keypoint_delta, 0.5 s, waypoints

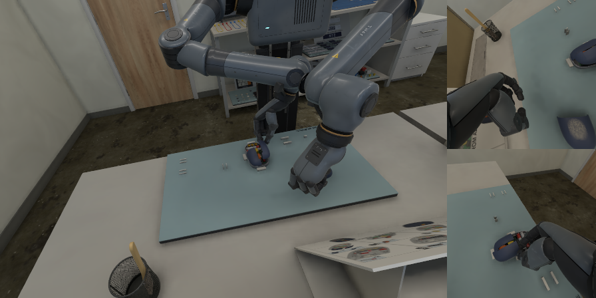R 84 437 550, 1 86 -50, -74 35 58, 0, tips 19 51 118, 25 62 125, 6 43 75, -13 40 66. L 162 423 354, 30 94 16, 83 -34 44, 6, tips 17 -30 107, 25 -62 109, 6 -44 75, -13 -40 66. Base. Camera 1259, -9 63 77, 99 14 0

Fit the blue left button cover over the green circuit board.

R498515501499498498499498497t501506497i499493498m500501499r500500499 L500500500t500501500i500500500m500500500r500500500 B500500500
